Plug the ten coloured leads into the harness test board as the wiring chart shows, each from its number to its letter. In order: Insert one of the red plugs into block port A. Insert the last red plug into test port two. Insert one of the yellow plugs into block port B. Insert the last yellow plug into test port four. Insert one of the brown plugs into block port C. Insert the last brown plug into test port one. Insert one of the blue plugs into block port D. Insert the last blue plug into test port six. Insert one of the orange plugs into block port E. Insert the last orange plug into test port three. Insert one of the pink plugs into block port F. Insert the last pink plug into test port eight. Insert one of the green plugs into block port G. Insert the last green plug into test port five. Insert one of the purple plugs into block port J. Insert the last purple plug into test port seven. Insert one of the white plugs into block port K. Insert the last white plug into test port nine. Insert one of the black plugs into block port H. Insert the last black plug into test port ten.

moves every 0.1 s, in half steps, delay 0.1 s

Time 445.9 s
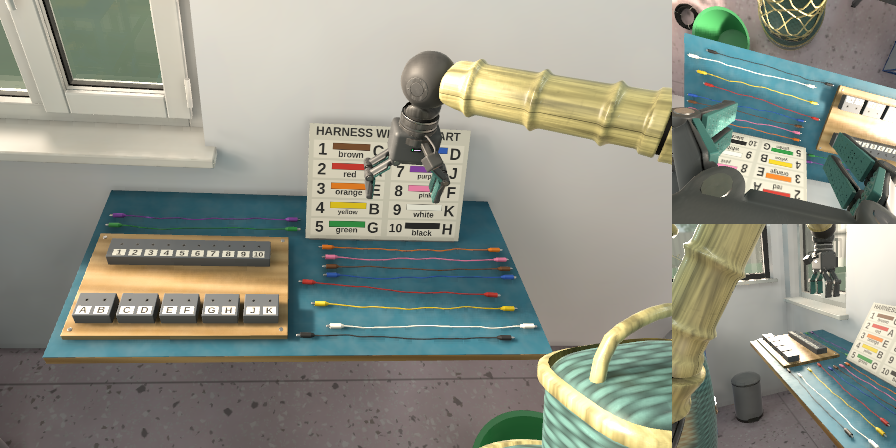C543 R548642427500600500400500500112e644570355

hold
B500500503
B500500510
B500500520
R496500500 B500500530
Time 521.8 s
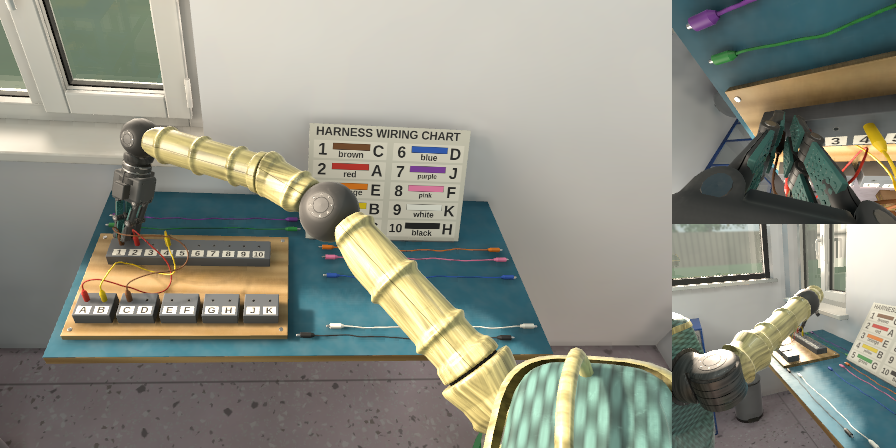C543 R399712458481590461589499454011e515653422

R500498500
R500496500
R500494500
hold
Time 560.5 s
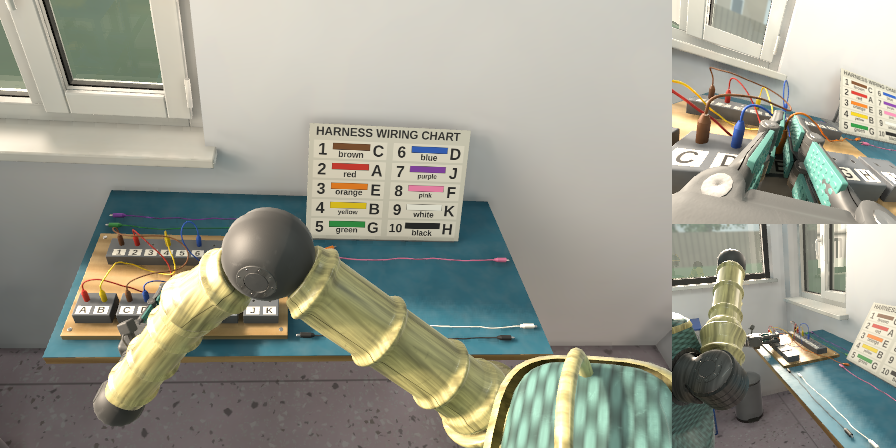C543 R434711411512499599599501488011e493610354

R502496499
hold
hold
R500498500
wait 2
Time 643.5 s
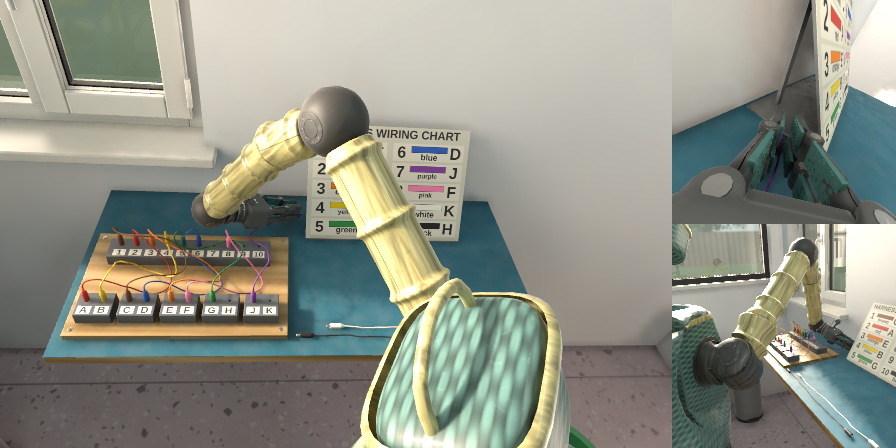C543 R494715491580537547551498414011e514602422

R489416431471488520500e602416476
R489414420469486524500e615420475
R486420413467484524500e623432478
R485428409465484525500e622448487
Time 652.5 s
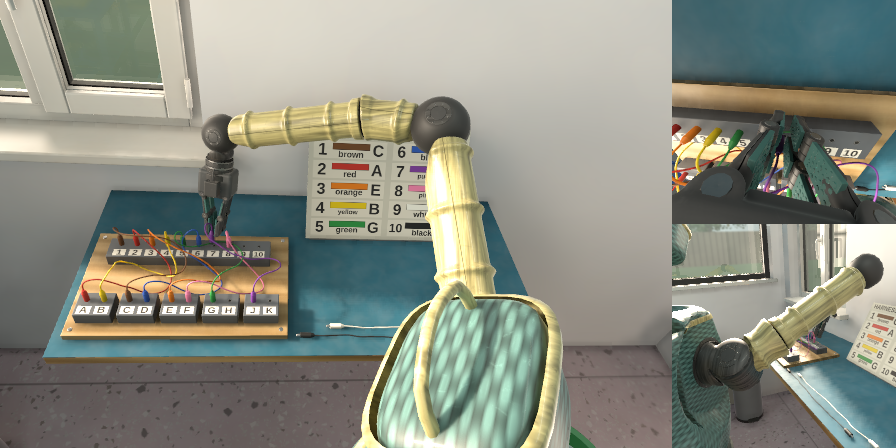C543 R450710465493595468598500480011e567623456

R502490495
R504490483
R506492478
R505494481
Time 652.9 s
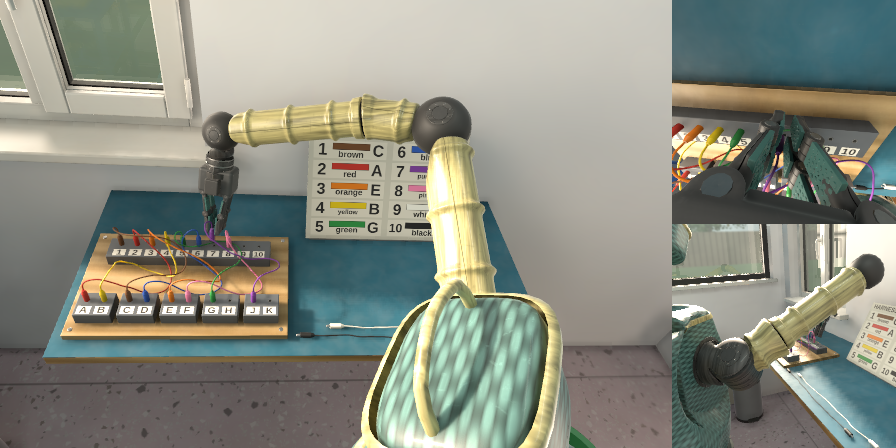C543 R451708465493595468598500480011e568622456

R504496488
hold
hold
hold
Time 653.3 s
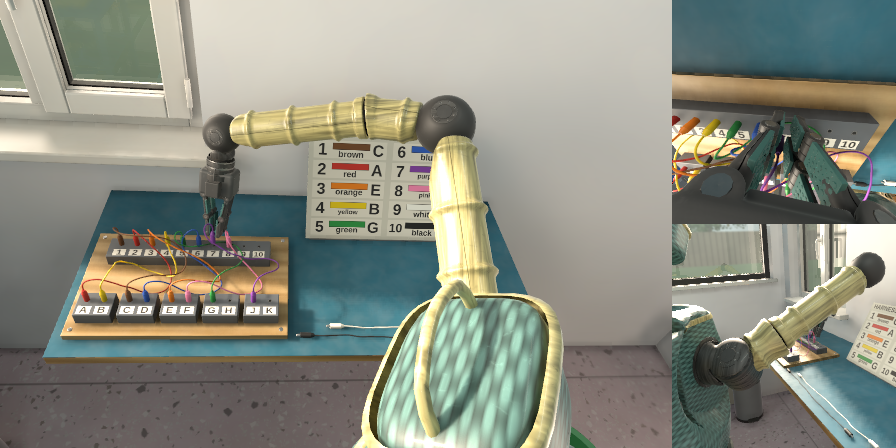C543 R451708462493595468598500480011e569621456

R499496498509500501500
R499494498519500499500
R500494496525500498500
R500494496523498499500
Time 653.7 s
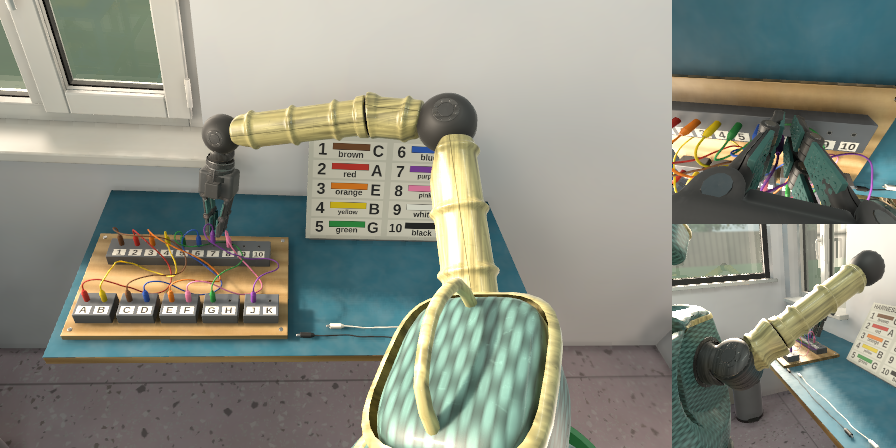C543 R451707462493596474598501480011e569619454

R501496497514498498500
hold
hold
hold
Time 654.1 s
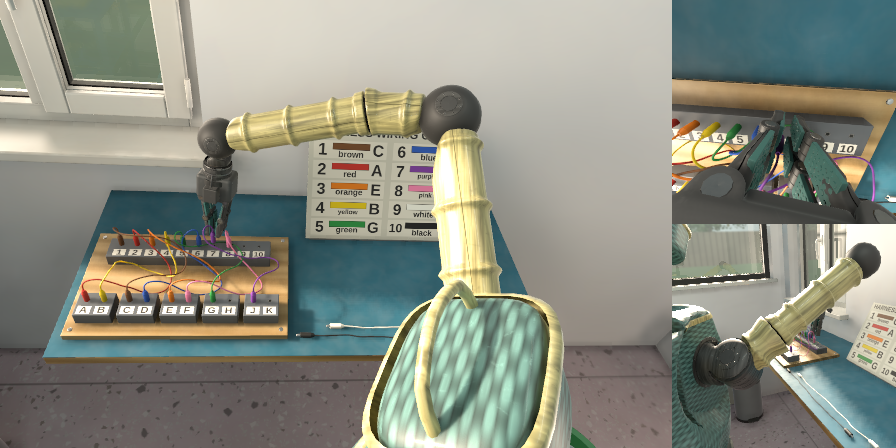C543 R451706462494599485598503481011e568614452

hold
R500504500
R502510499500502500500
R501512497
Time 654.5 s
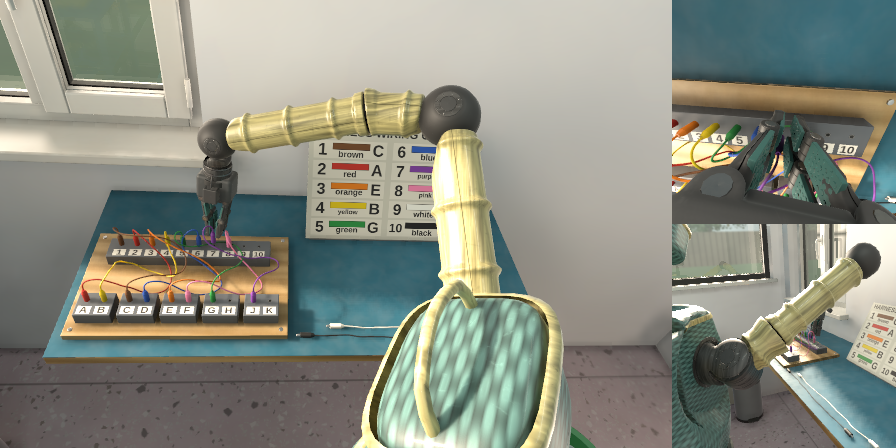C543 R451707462494599485598503481011e568614452

R499508498
R499506498
R500508500
R500510500
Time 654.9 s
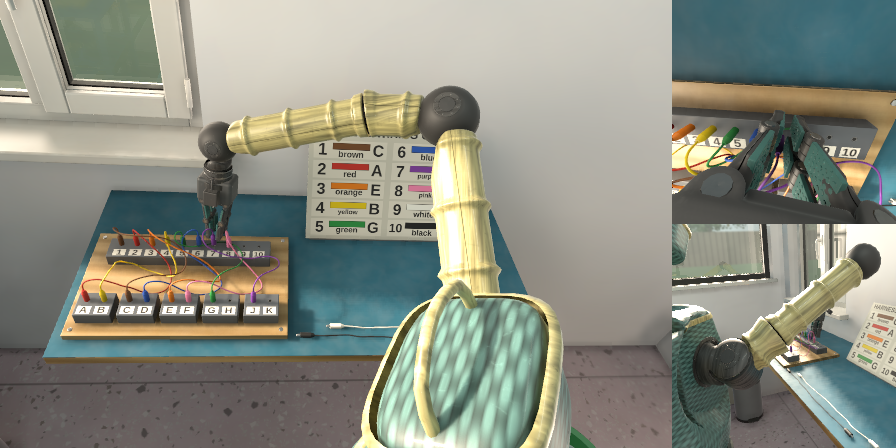C543 R452709462494599485598503480011e568614452

R500512500
R500514500
R499516498
R499518498
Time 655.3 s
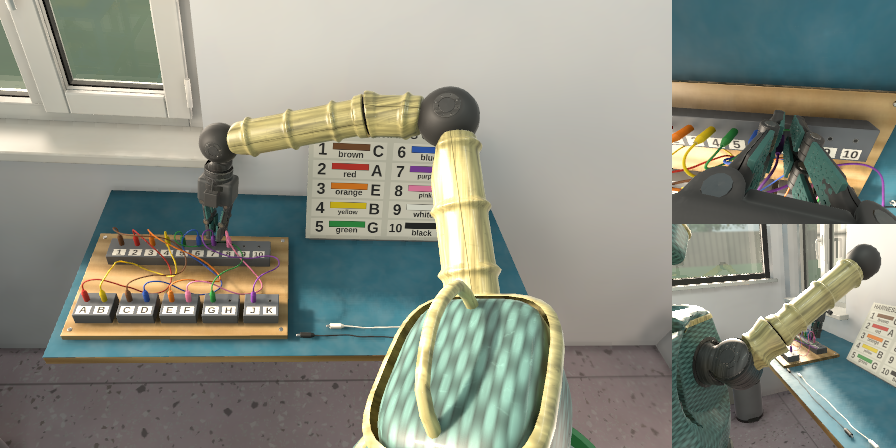C543 R452710462494599485598503480011e568615452

R500520500
R500520500
R500518500
R500522500
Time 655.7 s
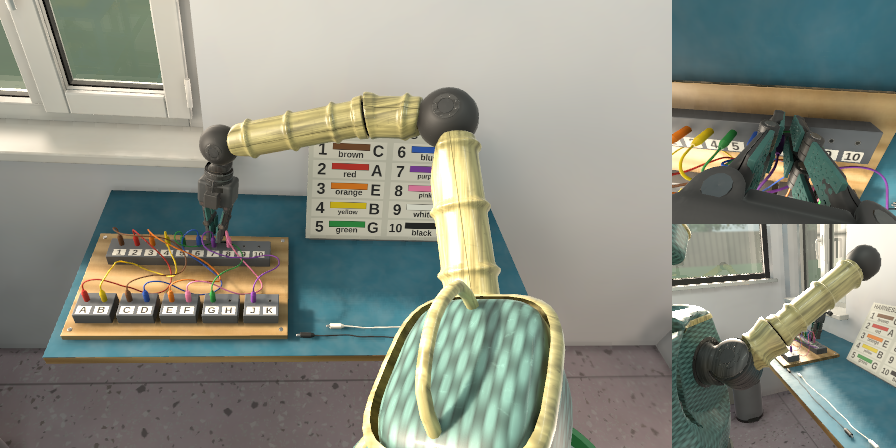C543 R452711462494599484598503480011e568615453

R500526500
R500502500502500499500
hold
hold
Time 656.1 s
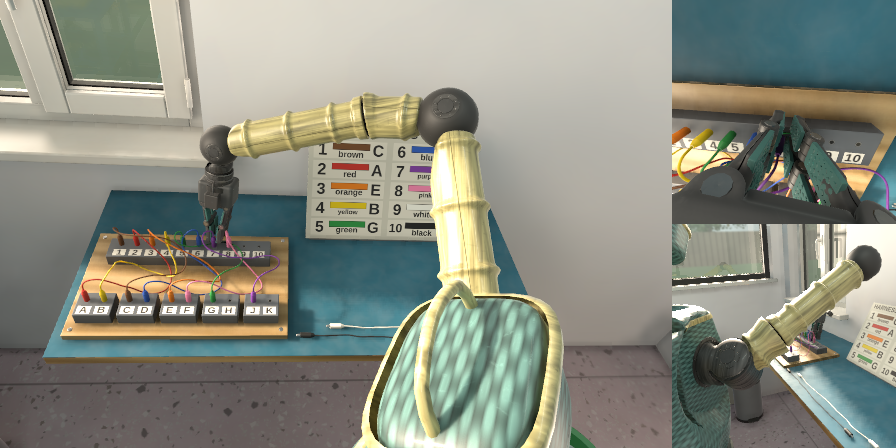C543 R452711462494598484598503481011e568616453

R499498498
hold
hold
R499498498502500499500
hold
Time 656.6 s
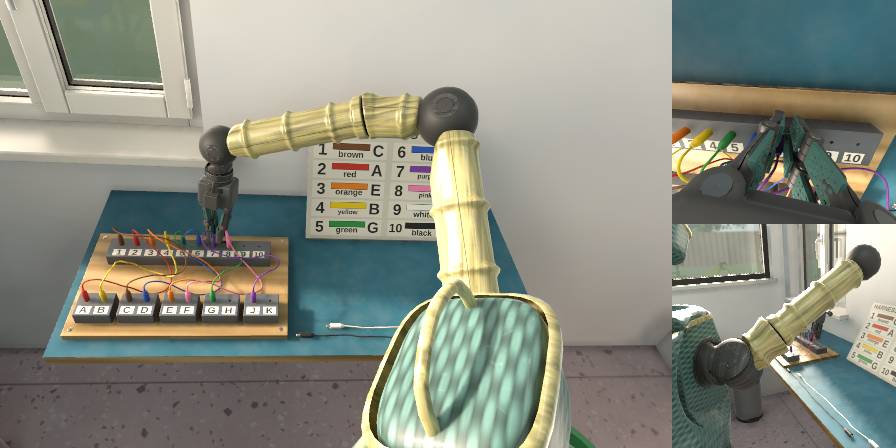C543 R452711462494599485598503481011e568615452

hold
hold
R502496499
hold
hold
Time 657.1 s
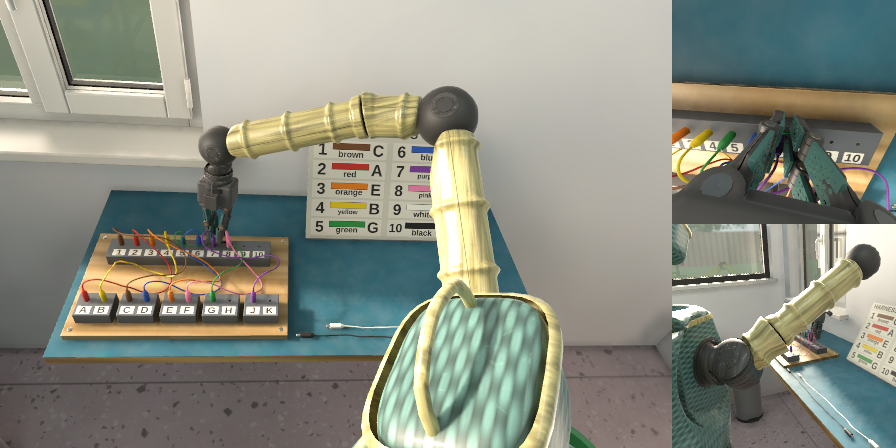C543 R452711462494599486598503481011e567615452

R499498498
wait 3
R499498498500500500510
R499498498500500500507
hold
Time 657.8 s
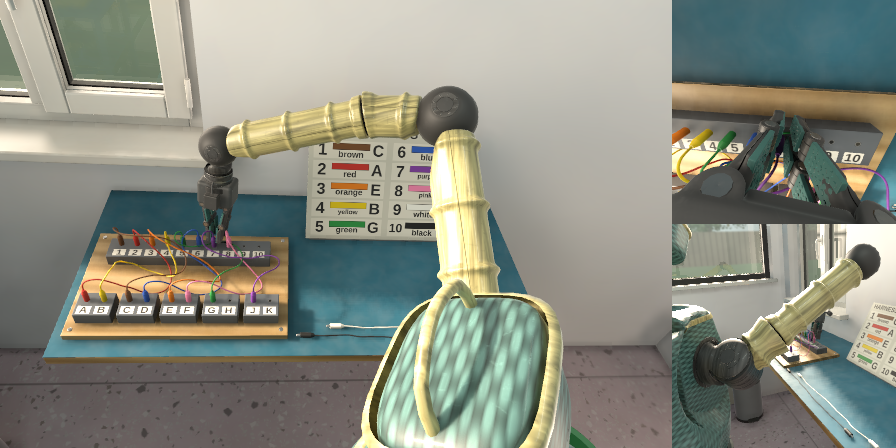C543 R452711462494599486598503481013e567614452

R502500499
R503498501
R501492502
R502482504
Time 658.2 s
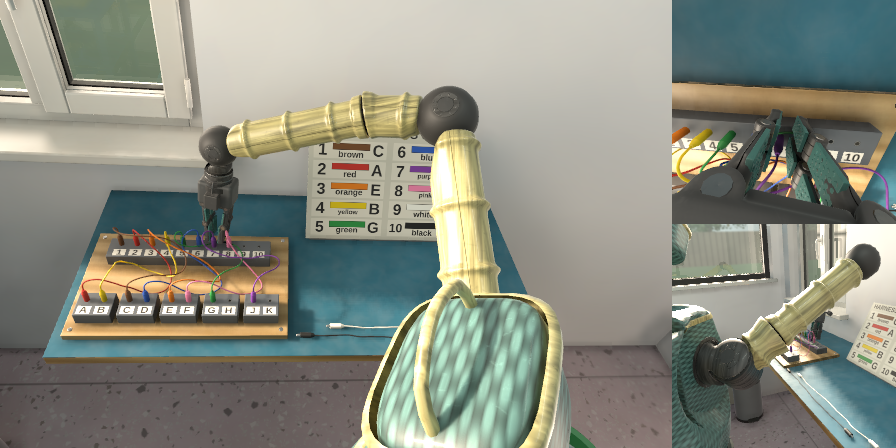C543 R452711462494599486598503481018e568614452

R502470506
R503458507
R504446509
R504442509500500500514
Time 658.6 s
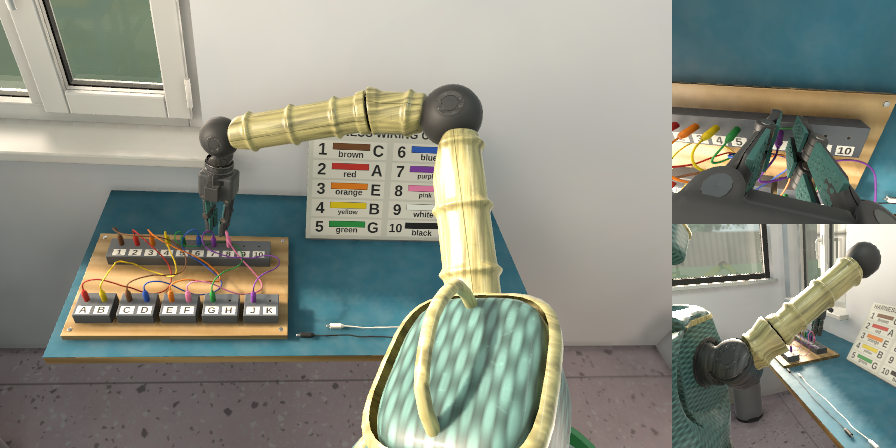C543 R452705463494599486598503481018e569613451

R503444507
R502456504
R501466502
R500480500
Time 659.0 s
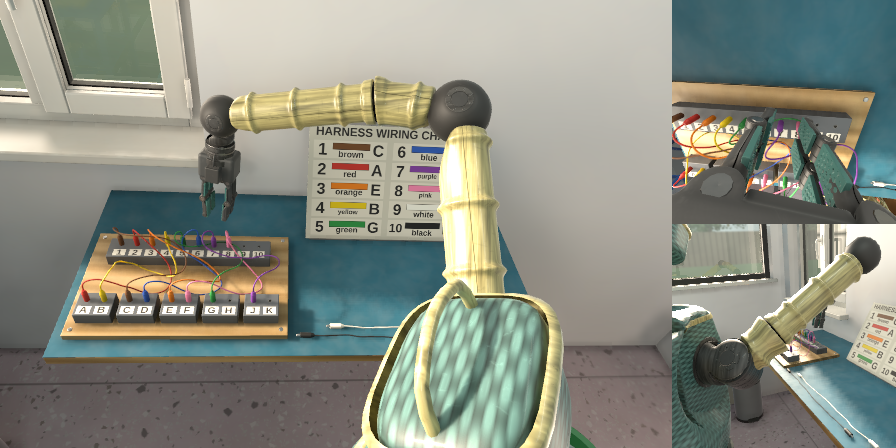C543 R453694465494599486598504481032e571609449

R500490500
Re502506504
hold
hold
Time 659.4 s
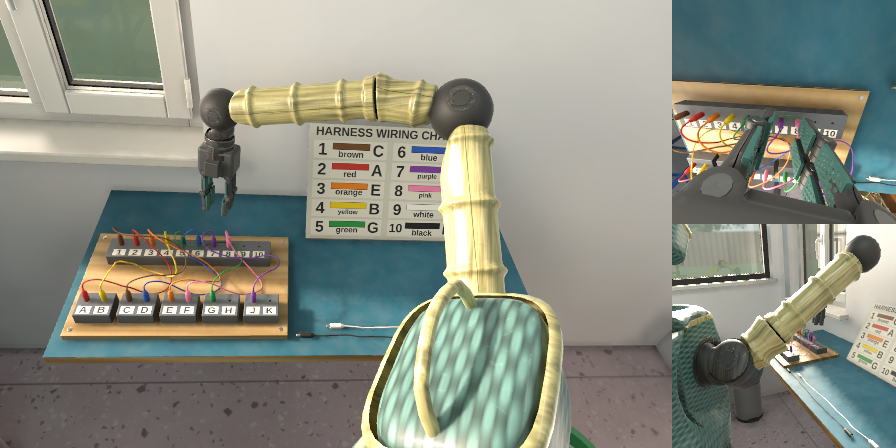C543 R453691465494599486598503481032e572609449

hold
R496500500 B498500500
R493500503 B496500500
R491498506 B494500500
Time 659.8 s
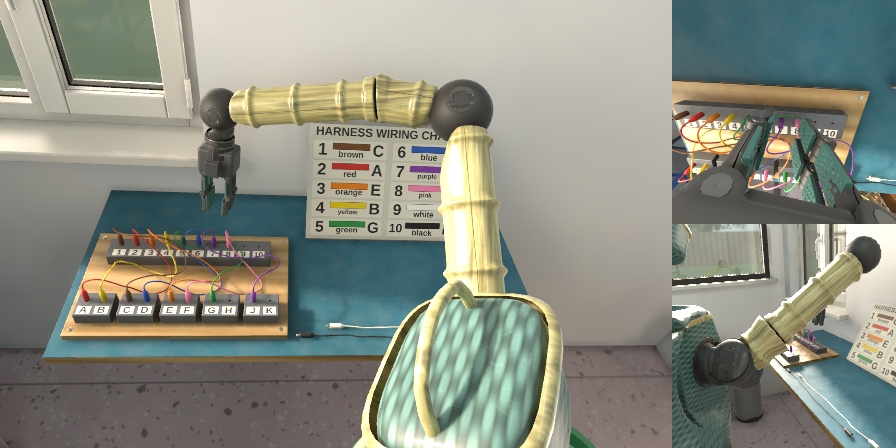C543 R453691465494599486598503481032e572609449

R488498507 B493500500
R485500510 B491500500
R480500515 B489500500
R479498513 B487500500
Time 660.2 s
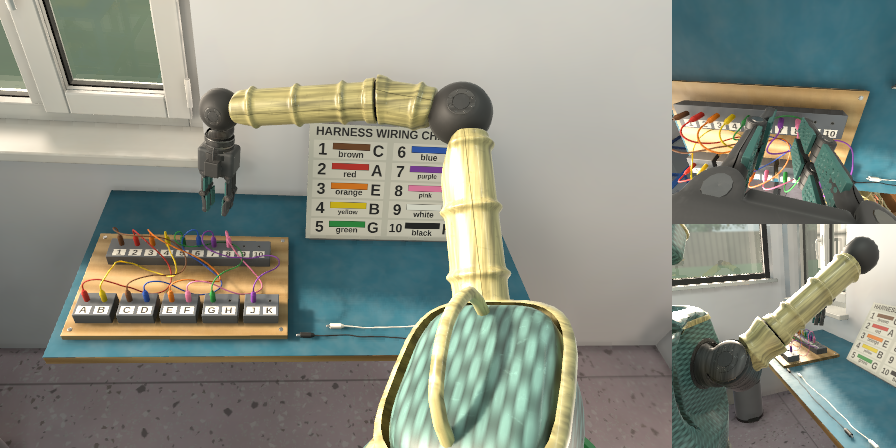C543 R453691466494599485598503481032e571610447

R476498514 B486500500
R476500516 B485500500
R475500519 B484500500
R475500519 B484500500
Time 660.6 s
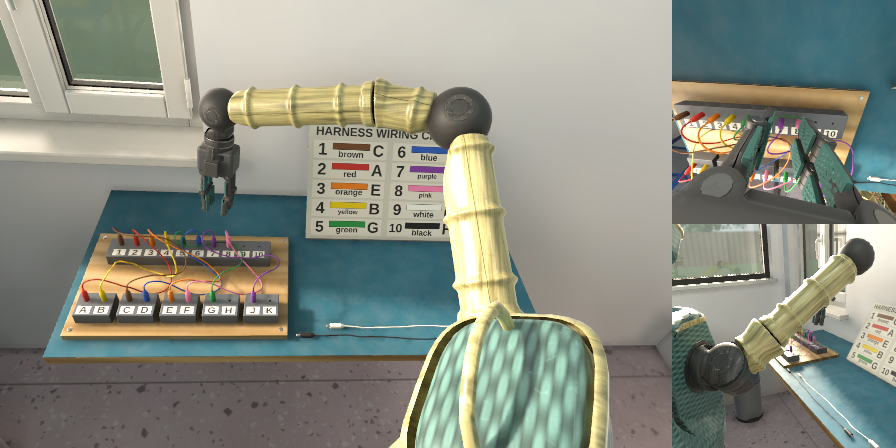C543 R453691466494599485598503481032e570610443

R474498517 B484500499
R474498517 B484500499
R476498516 B485500500
R476500516 B486500500
